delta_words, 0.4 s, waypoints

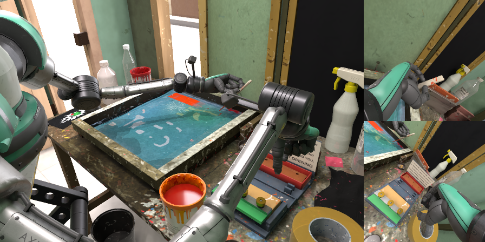R 187 400 481, -1 100 1, 56 0 83, 18, tips 15 23 124, 15 70 126, 6 43 74, -10 40 66, -22 39 59. L 182 434 920, 76 27 -59, -63 9 -77, 4, tips 17 -33 107, 18 -60 109, 7 -45 62, -10 -43 56, -22 -42 51. Base. Camera 597, -3 51 86, 100 7 0

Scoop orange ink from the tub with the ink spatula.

R right 0t500500500i500500500m500500500r500500500l501500500 L left 36 up 52 near 42 tipnear 1 cw 2 close 4t502487493i502511494m500501501r500500500l500500500 B500500500
